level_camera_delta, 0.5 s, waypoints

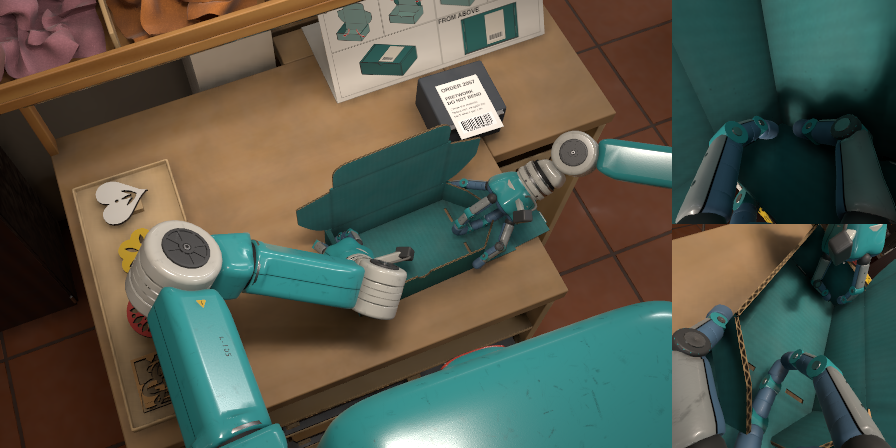R 174 1136 561, -79 53 -32, -38 0 93, 126, tips 0 -65 123, 5 0 123, 0 81 119, -3 0 123. L -36 1146 525, -32 74 60, 78 56 -27, 15, tips 0 20 120, 16 0 122, 0 -8 120, -8 0 120. Base. Camera 1168, -2 89 45, 100 2 0

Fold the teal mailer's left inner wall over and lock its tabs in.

R497501499500501500491t500513502i486500491m500477508r515500490 L502506501502494506505t500503500i503500500m500496500r497500500
